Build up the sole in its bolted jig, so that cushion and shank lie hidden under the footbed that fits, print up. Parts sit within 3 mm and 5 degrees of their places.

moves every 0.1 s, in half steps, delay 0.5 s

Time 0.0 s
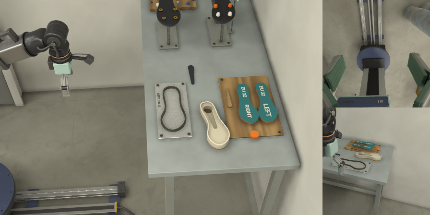C549 R413795533500600500506500400096e391748534

hold
B503500500
B511500500
B523500500
B535500500
B545500500
B553500500
B560500500
B564500500
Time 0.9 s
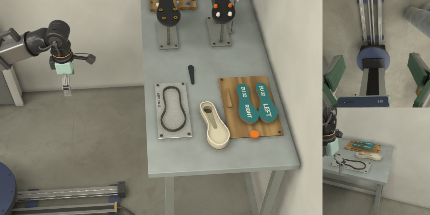C549 R416794533500600500506500400096e392748534

B566500500
B567500500
B566500500
B562501500
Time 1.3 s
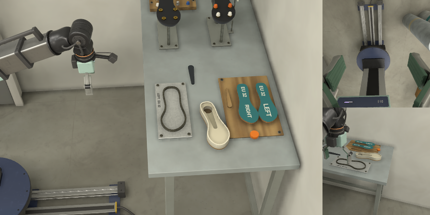C549 R440795534500600500506500400096e417748535

B555501500
B548500500
B539499500
B529500500
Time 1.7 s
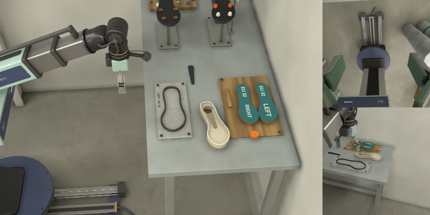C549 R469795536500600500506500400096e446748537

B518501500
hold
hold
hold
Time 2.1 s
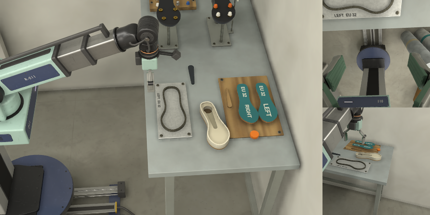C549 R490795537500600500506500400096e467748538

hold
hold
hold
R508500500500490500480
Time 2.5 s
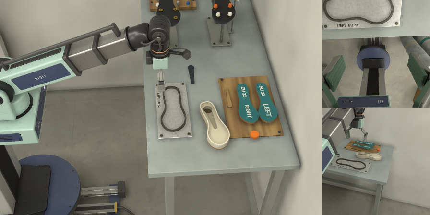C549 R494795537500600500506500400096e472748539

R521502500500478500500
R543506499500456500500
R564514499500436500500
R585532498500414500500
R601552498500398500500
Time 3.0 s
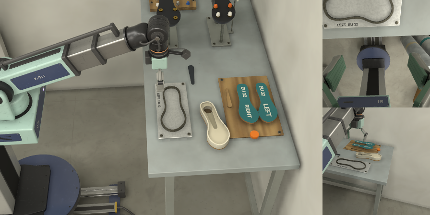C549 R495795537500600500507500400096e472748539

R611576497500388500500
R613594497500382500500
R615604498500382500500
R612606498501382499500
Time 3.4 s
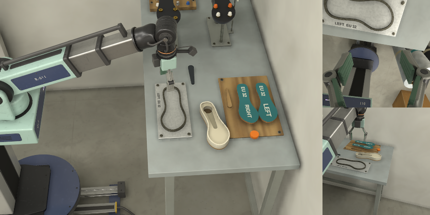C549 R504797537500600500540500408076e481749538

R606606498500390497500
R595606497500400497500
R574598498499422499500
R554584500500442500500
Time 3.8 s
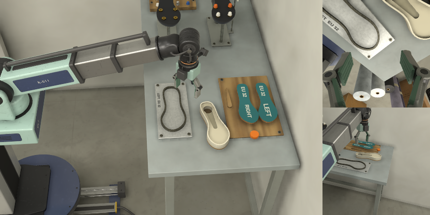C549 R524812537499600500589501455076e500762538

R530562500500466500500
R514542501
hold
R500508500
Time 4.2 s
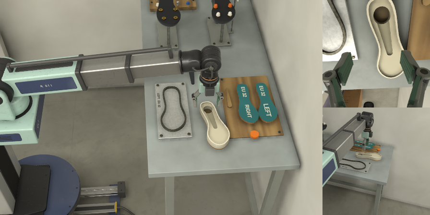C549 R540829536500600500600500510076e513773537

hold
hold
hold
R499512499
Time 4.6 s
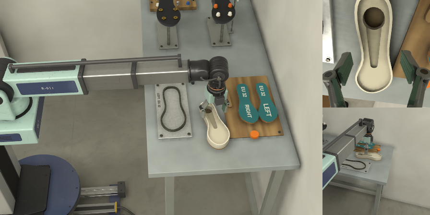C549 R545840536499600500596501530076e521785537

R499526499
R497534497
R497532500
R497524500
R500518500
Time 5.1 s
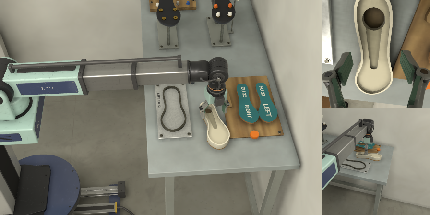C549 R545840536500600500596500529076e520786537

R500512500
hold
hold
hold
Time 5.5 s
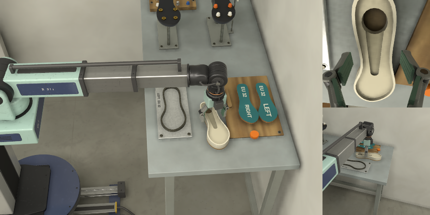C549 R545846536500600500596500529076e520790537

R500500500500498500471
hold
hold
hold
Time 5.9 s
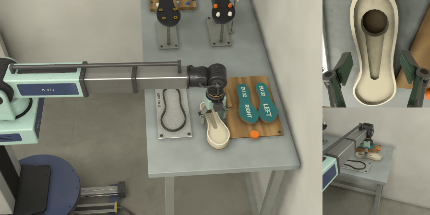C549 R545847536500600500596500529076e520792537

hold
hold
R500500500501500499493
R497492503501500499504
R488482508500502500500
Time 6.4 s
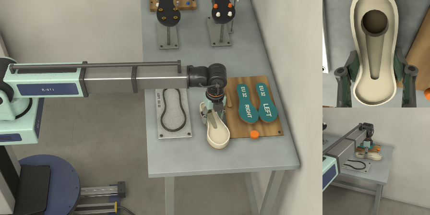C549 R544847536500600500595500530053e520792537

R458466525500506500500
R426458543500512500500
R394460561500516500500
R375468570500520500500
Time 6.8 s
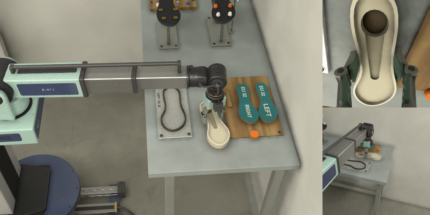C549 R544847536500600500595500530053e519791537

R366484576500520500500
R370496575500520500500
R394502561500516500500
R426504543501512501500
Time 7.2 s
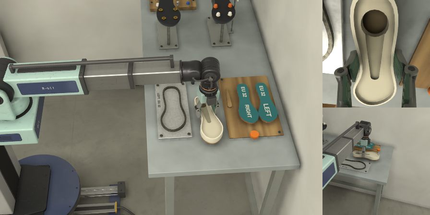C549 R536841541500600500597500526053e514788540

R459502524
hold
R497500503499500501500
R500500500
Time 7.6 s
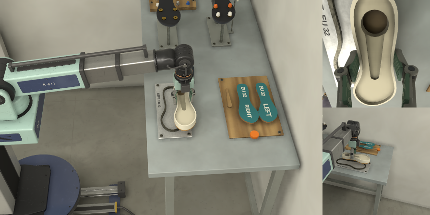C549 R514839554501600500599499514053e491785551

hold
R500502500
R500510500
R500518500
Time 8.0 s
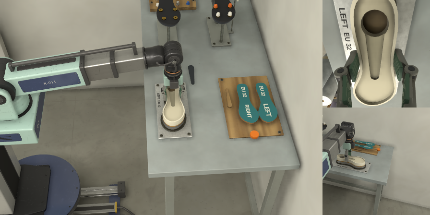C549 R506839558500600500599500510053e482785556

R500522500
R500520500
R500518500
R500516500
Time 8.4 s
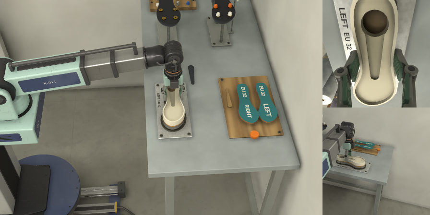C549 R506839558500600500599500510053e482785556

R500512500
hold
R500502500
hold
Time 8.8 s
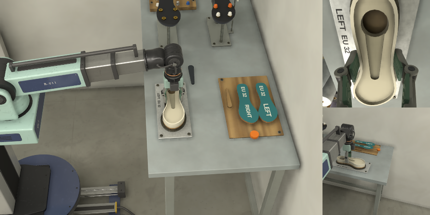C549 R506844558500600500599500510053e482789556

hold
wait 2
R499502501
hold
hold
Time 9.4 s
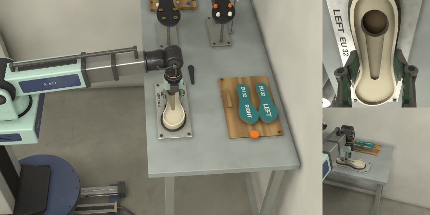C549 R506845558500600500599500510053e482790556

R499504501500500500511
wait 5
R500500500
hold
R501494499
R503484497
R515474492
R533464483
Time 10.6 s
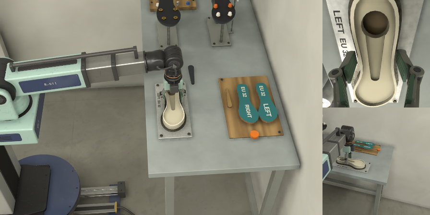C549 R506846558500600500599500510064e482791556

R561466469500502500500
R586474455
R612486442500502500500
R631496433500502500500
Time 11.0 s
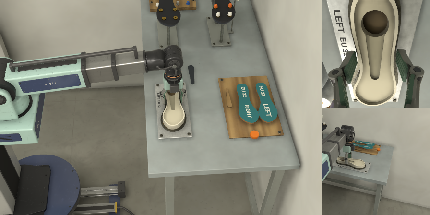C549 R506845558500600500599500510064e482790556

R644500426
R647500423500502500500
R648500422
R648500422499504499500
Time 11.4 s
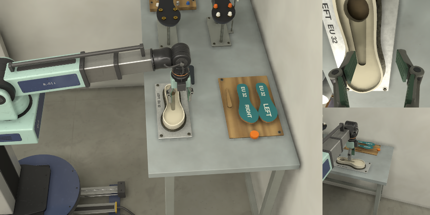C549 R515839554500600500600500509064e491785552

R647500423
R644500426
R631502430
R613504440501502499500
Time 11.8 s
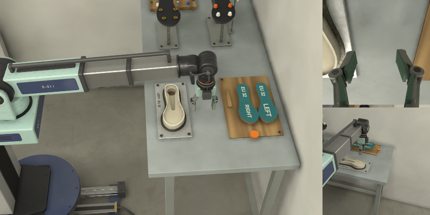C549 R539838541499600500600501508064e515784542

R586504455
R559504470
R533502483
hold
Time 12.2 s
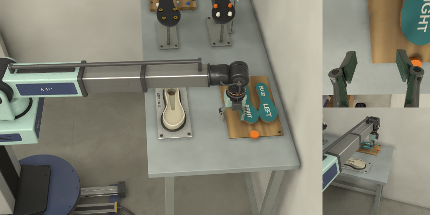C549 R565838528499600500600501507064e540784530

R504500496
hold
hold
R499514501
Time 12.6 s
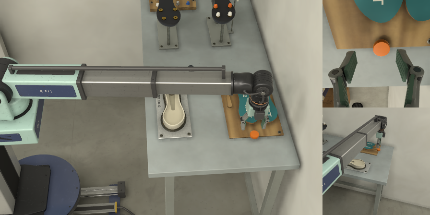C549 R583839519500600501600500506064e559784521

R497528500
R497536500
R497534500
R500526500
R500520500
